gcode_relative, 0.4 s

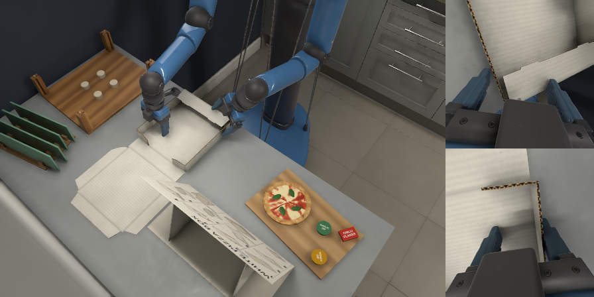R 603 -97 17, 5 -5 -100, 0 -100 5, 65. L 452 80 51, 21 -47 -86, -43 -83 35, 94. Base. Camera 1082 634 1109, -42 -37 -83, -64 76 -1

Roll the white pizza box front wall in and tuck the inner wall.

T1 G91 G1 X0.0 Y0.0 Z0.0 A0.0 B0.0 C0.0 S65.9
T2 G91 G1 X4.0 Y-0.1 Z0.3 A0.7 B1.1 C0.3 S94.0
